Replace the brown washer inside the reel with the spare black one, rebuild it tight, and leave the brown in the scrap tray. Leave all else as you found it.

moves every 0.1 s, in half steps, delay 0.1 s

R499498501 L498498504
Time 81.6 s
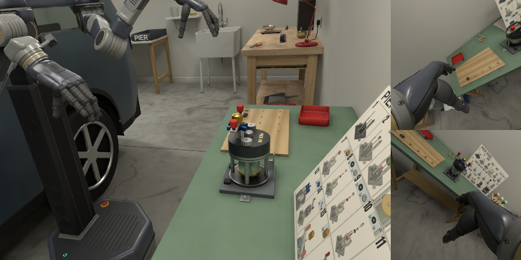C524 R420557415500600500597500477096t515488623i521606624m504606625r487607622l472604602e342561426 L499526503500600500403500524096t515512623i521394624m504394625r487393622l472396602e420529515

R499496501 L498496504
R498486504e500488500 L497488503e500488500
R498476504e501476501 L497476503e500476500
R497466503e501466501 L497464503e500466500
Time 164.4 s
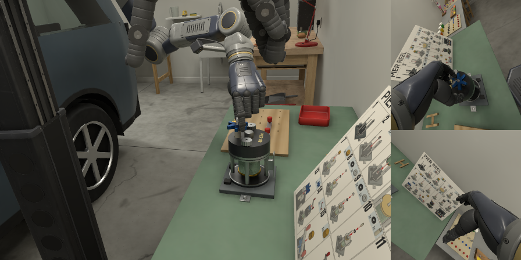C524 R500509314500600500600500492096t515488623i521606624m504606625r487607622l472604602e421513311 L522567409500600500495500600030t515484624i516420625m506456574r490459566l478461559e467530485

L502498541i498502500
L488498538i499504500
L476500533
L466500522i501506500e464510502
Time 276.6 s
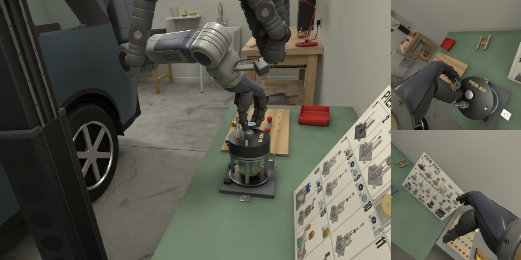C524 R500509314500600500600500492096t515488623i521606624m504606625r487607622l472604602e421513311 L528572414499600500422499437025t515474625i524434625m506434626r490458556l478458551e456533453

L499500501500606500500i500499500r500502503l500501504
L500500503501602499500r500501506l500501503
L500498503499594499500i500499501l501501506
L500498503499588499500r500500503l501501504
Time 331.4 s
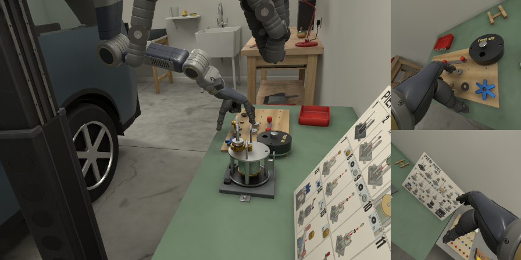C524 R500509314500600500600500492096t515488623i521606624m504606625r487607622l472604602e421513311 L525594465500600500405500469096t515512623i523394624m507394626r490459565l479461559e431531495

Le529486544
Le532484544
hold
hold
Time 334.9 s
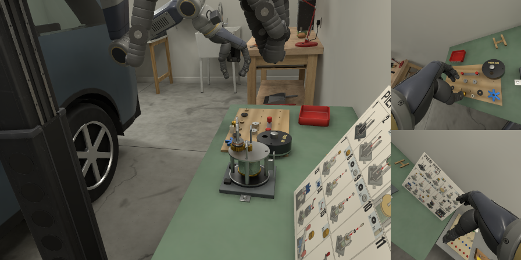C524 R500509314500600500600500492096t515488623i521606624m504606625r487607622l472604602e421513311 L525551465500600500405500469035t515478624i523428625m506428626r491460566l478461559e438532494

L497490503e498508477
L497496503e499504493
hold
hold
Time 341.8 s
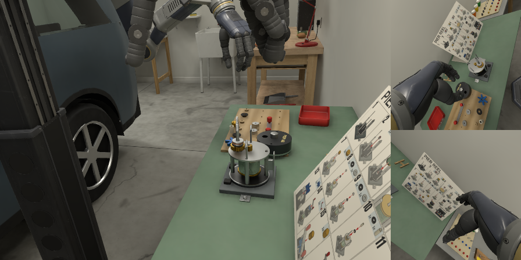C524 R500509314500600500600500492096t515488623i521606624m504606625r487607622l472604602e421513311 L522541439500600500444500583035t515478624i523428625m506428626r491460566l478461559e454530497

L487528399499462499500
L488540406499464499500
L490550415499466499500
L492558437499472499500
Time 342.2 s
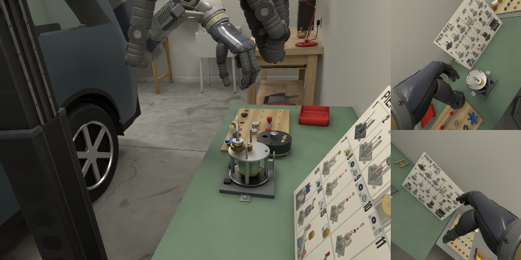C524 R500509314500600500600500492096t515488623i521606624m504606625r487607622l472604602e421513311 L520548416501600499423501564035t515478624i523428625m506428626r491459566l478461559e455533486

L495560464499480499500
L496554487499488499500e478506490
L497546497e476504495
L500542503
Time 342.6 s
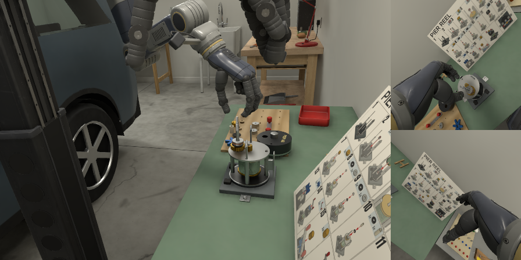C524 R500509314500600500600500492096t515488623i521606624m504606625r487607622l472604602e421513311 L519560406502600499414502552035t515478624i523428625m506428626r491459566l478461559e453534482

L498538504500500500500
L497534503
L499530501
L500528503
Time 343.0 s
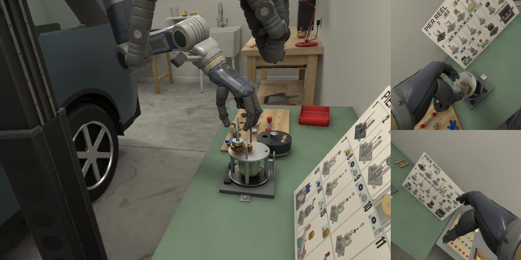C524 R500509314500600500600500492096t515488623i521606624m504606625r487607622l472604602e421513311 L519569406502600499414502551035t515478624i523428625m506428626r491459566l478461559e447535480

L498524504
L497520503
L497516503
hold
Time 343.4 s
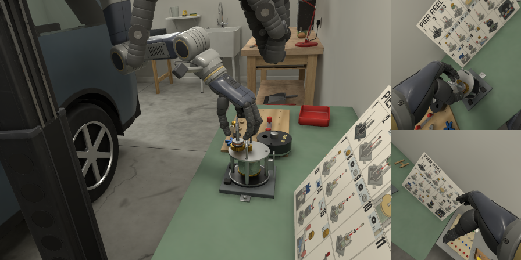C524 R500509314500600500600500492096t515488623i521606624m504606625r487607622l472604602e421513311 L519575406502600499414502551035t515478624i523428625m506428626r491459566l478461559e443536478

hold
hold
L500504503
L500510503
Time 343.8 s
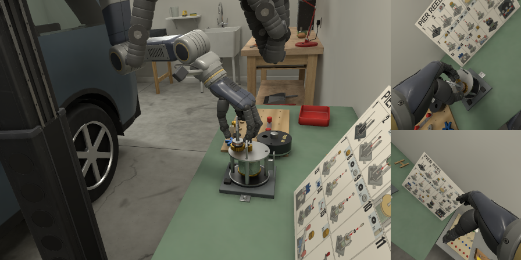C524 R500509314500600500600500492096t515488623i521606624m504606625r487607622l472604602e421513311 L519575406502600499414502551035t515478624i523428625m506428626r491459566l478461559e443536478

L498510504
L497508503
hold
L499502501
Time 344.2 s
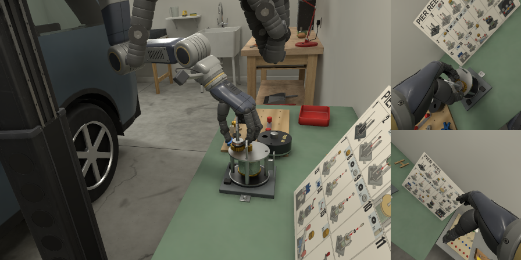C524 R500509314500600500600500492096t515488623i521606624m504606625r487607622l472604602e421513311 L519578406502600499414502551035t515478624i523428625m506428626r491459566l478461559e442536477

hold
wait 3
Lt500494500i500504500m500505500
hold
Lm500505500
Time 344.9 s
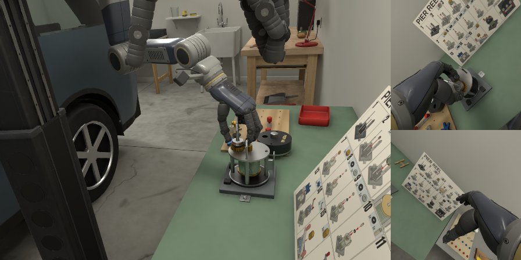C524 R500509314500600500600500492096t515488623i521606624m504606625r487607622l472604602e421513311 L519578406502600499414502551033t515477624i523429625m506429625r491459566l478461559e442536477

L497498503t500495500i500504500m500505500
Lt500501500m500505500
Lt500501500i500504501m500505500
Li500504500m500500499
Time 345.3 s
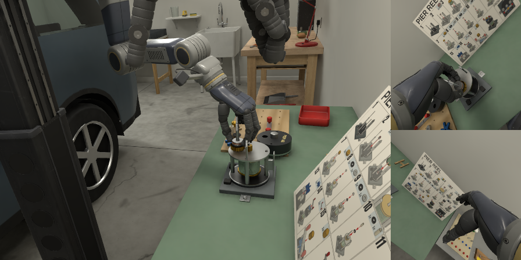C524 R500509314500600500600500492096t515488623i521606624m504606625r487607622l472604602e421513311 L519578406502600499414502551023t515473625i523434625m506436626r491459566l478461559e442536477

Li500505500
Lt500498500i500502500m500501500
Lt500494499m500504500r500500499l501500499
Li500501499r499500498l501500498
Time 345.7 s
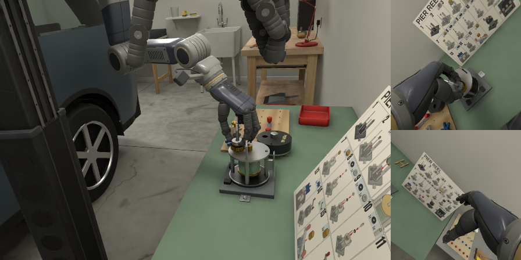C524 R500509314500600500600500492096t515488623i521606624m504606625r487607622l472604602e421513311 L519578406502600499414502551023t515475625i524437626m506436625r491459566l478461559e442536477

Lt501494499i500503499r499500497
Ll500500498
Lm500503499r500499498
hold
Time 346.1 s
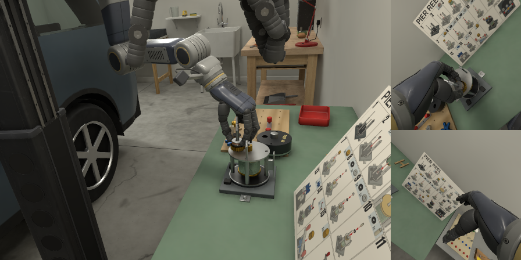C524 R500509314500600500600500492096t515488623i521606624m504606625r487607622l472604602e421513311 L519578406502600499414502551021t515473625i524437626m507438626r490460563l479461557e442536477

L497494503
L497484503
L497472503
L499464501
